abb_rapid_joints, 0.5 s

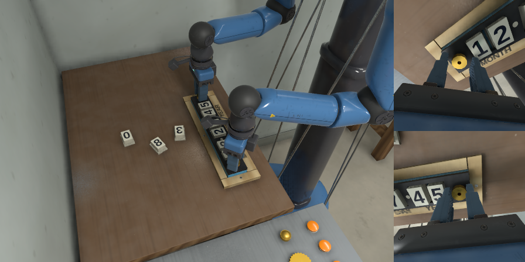R joints -12 -20 120 0 -100 -165, 303 -168 54, 0 0 -100, -6 -100 0, 26. L joints -20 -15 116 0 -102 151, 326 125 54, 0 0 -100, -76 -65 0, 40. Torso joints 827. Base. Camera 640 577 782, -26 -61 -75, -92 40 0
T_ROB_R: MoveAbsJ [-12.2,-20.4,120.4,-0.3,-99.8,-164.6], vmax, fine, tool0;
T_ROB_R: g_MoveTo 26.0;
T_ROB_L: MoveAbsJ [-20.2,-14.6,116.1,0.0,-101.5,150.5], vmax, fine, tool0;
T_ROB_L: g_MoveTo 39.9;
Set_torso [826.7];
Set_base [0.0,0.0,0.0];

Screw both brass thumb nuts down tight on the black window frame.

T_ROB_R: MoveAbsJ [-12.1,-20.2,120.1,-0.2,-100.0,-120.8], vmax, fine, tool0;
T_ROB_R: g_MoveTo 17.0;
T_ROB_L: MoveAbsJ [-20.2,-14.6,116.1,0.0,-101.5,144.6], vmax, fine, tool0;
T_ROB_L: g_MoveTo 16.1;
Set_base [-0.1,0.1,0.0];
